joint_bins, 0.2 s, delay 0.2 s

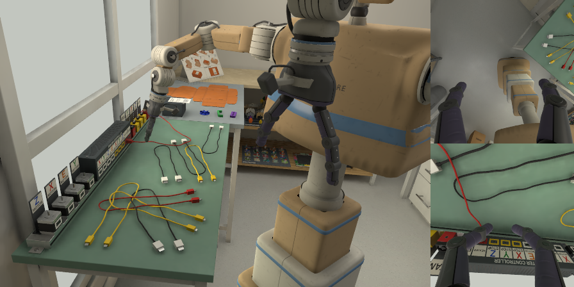R joints 98 92 -116 103 -61 -14 42, 297 -584 97, 22 -12 -97, 55 84 2, 33, tips 0 -25 146, 0 25 146. L joints 140 13 -119 97 -68 46 -100, 377 161 363, 0 0 -100, 0 -100 0, 126, tips 0 75 146, 0 -74 147. Torso joints 555. Base. Camera 749 447 583, -54 -73 -42, -81 58 5

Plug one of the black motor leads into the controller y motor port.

121 137 128 140 120 106 183 67 128 128 128 128 128 128 128 128 128 127 128 128 128 255 128 128 128 128 128 128 128 128 128 128
